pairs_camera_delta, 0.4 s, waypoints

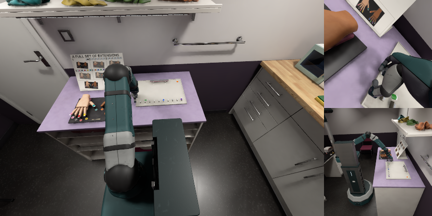R -221 -67 1037, 3 79 62, -12 -61 78, 19, tips 17 23 107, 17 70 108, 6 43 74. Base. Head -94 52. Camera 781, 0 -62 -78

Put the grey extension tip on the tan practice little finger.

position x=+4 y=-2 z=-3 rotation rx=+0.0 ry=+0.1 rz=+0.0 thumb thumb_x=+0 thumb_y=+0 thumb_z=+0 index index_x=+0 index_y=+0 index_z=+1 middle middle_x=+0 middle_y=+0 middle_z=+1 | base forward=+0 left=+0 turn_left=+0.0
